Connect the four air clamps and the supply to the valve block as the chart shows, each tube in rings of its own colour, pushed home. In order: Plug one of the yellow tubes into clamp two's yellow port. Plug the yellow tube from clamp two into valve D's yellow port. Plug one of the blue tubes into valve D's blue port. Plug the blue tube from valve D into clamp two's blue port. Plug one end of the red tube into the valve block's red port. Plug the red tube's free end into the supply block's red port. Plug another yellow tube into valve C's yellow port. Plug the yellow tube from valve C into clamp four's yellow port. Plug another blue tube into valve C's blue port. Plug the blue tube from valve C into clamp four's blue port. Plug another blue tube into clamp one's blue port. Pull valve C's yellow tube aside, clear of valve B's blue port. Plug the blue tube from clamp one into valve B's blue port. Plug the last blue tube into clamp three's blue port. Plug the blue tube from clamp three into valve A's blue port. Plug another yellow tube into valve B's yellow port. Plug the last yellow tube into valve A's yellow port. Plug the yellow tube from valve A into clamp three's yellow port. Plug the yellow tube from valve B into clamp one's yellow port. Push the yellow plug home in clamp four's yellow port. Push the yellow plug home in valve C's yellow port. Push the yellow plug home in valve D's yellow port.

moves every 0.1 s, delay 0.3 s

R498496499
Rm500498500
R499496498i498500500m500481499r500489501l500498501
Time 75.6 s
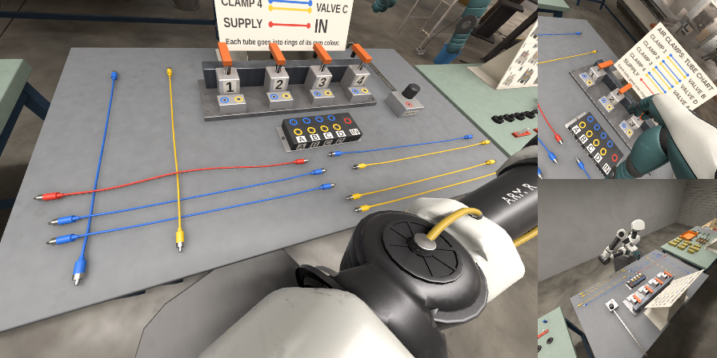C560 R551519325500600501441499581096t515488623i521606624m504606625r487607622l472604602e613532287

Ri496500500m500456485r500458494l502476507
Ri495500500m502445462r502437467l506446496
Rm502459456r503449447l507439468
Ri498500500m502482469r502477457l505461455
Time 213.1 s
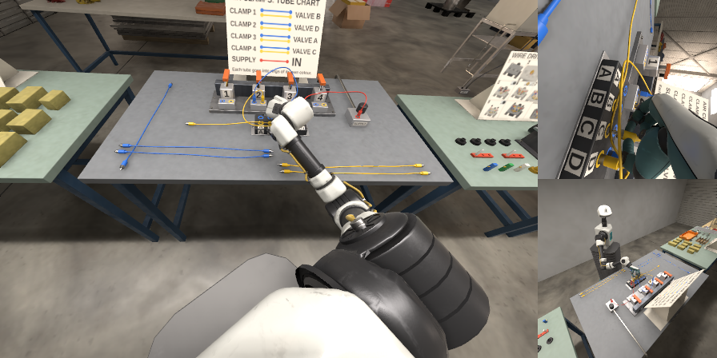C555 R518608406537562569412501547001t515535606i519556608m506545563r489543555l478542551e561612305

hold
hold
hold
R499498500504501501500
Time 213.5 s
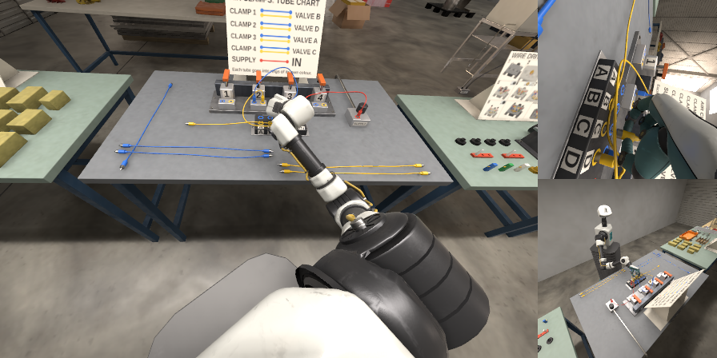C555 R518607406537561570412500547001t516534606i522556609m506545562r489543555l477542550e561612305

R498498502508502502500
R498498503510503503500
R498498504511503503500
R498498504511503503500
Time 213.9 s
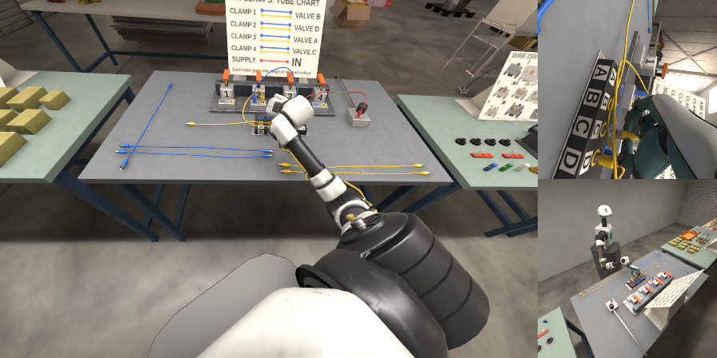C555 R517607407537560571412499547001t516534606i522556609m506545562r489543555l478542550e561612304

R498498504511503503500t504511494i499489493m500500501l500500501
R498499504510502503500t503510495i498490494
R498501503508502502500t503510495i498490494
R498504501505501501500
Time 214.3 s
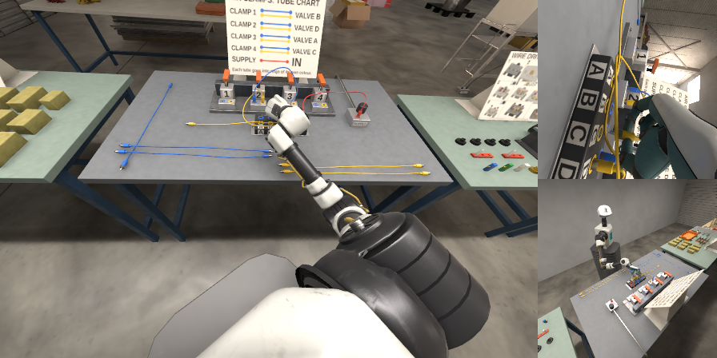C555 R517606409538551577414488550001t516534606i522556609m506545562r489543555l478542550e559616301

R499507499
R500505498
hold
R500499497
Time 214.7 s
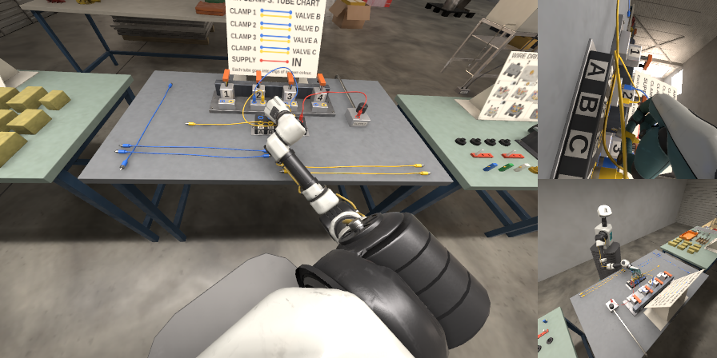C555 R516607411538544581416479550002t517534606i518556609m506545563r489543555l477542551e557618298

R500499496
R501498493
R501497491
R502498489
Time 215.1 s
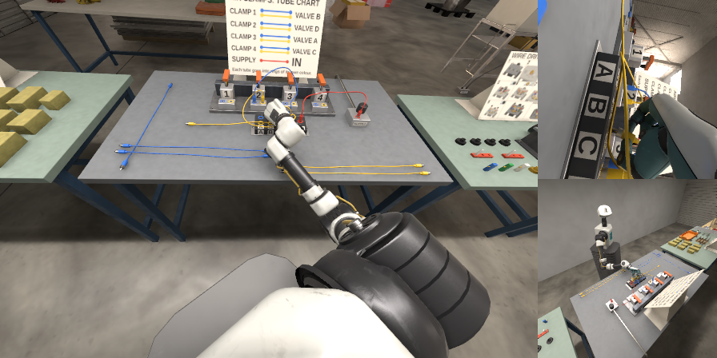C555 R516609411538543582416479550002t517534606i518556609m506545563r489543555l477542551e558619297

R502498487
R503498483
R503497482
R502496489t501511495
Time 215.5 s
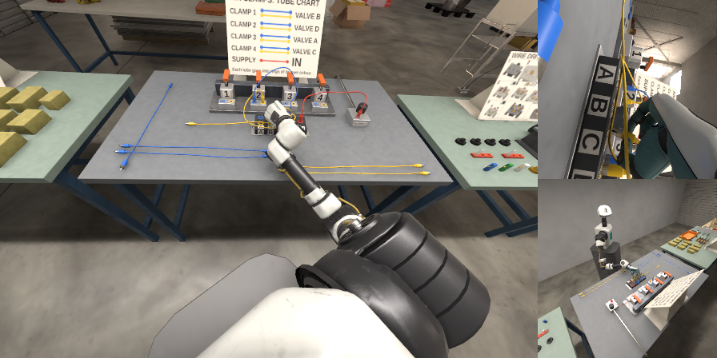C555 R517609408538543582416479550002t517534606i518556609m506545563r489543555l477542551e560619295

R501493498
R500493506t502510495
R500495510
R501496511
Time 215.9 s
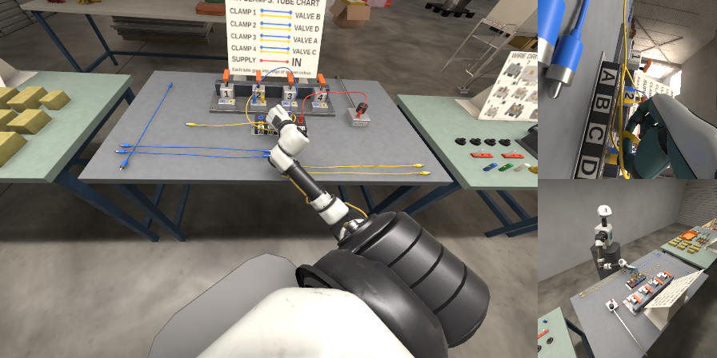C555 R518609402538543582416479550002t517534606i518556609m506545563r489543555l477542551e565619292

R501495510
hold
R500497501
hold
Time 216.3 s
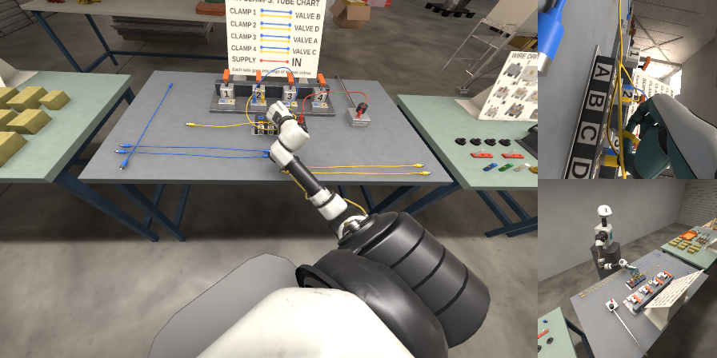C555 R518607406538543582416479550002t517534606i519556609m506545563r489543555l477542551e564618295

hold
R499498498499499497500
R499498499498498494500
R499499499497498492500
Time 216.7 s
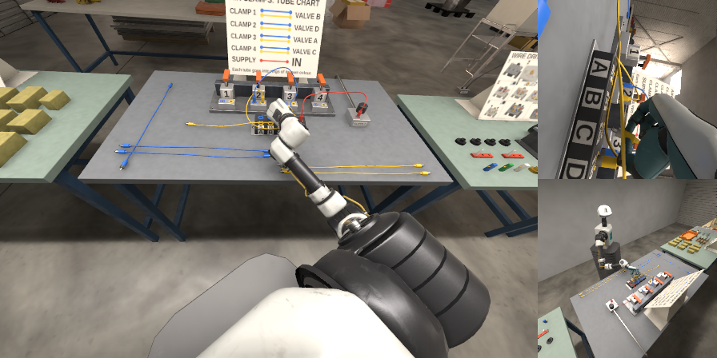C555 R518607408538543582416479550002t517534606i519556609m506545563r489543555l477542551e563617296

R499499499497498491500
R499500498497498492500
R499501498498498494500
R499503499499499496500
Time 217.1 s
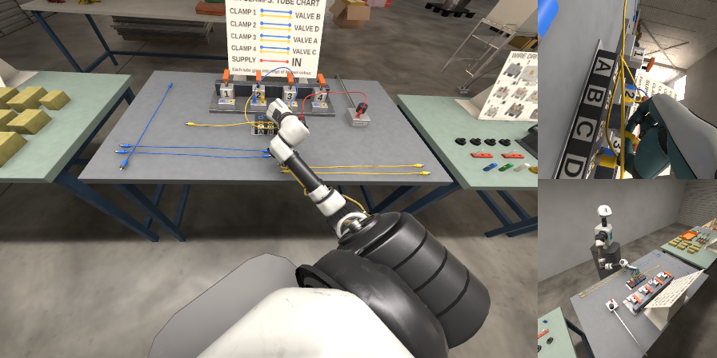C555 R518607408540543581414487549002t517534606i519556609m506545563r489543555l477542551e562617297

R499505499
R500505499
R500504498
R500502497
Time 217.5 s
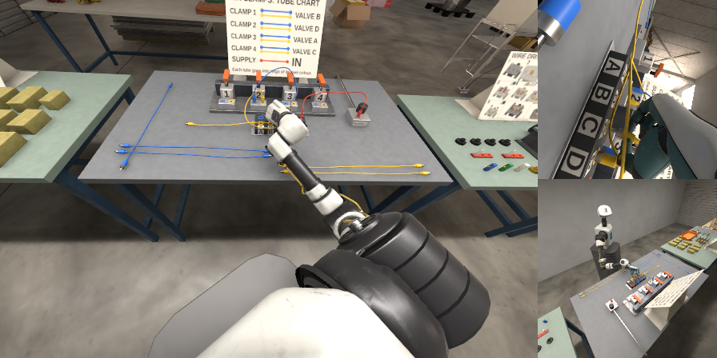C555 R518608408542541581412496547002t517534606i519556609m506545563r489543555l477542551e560617297

R499503496t502512494i502488493
R498503496t503514493i503486492
R498504497t503516492i502484490
R500506496499500500500t503518490i499483487
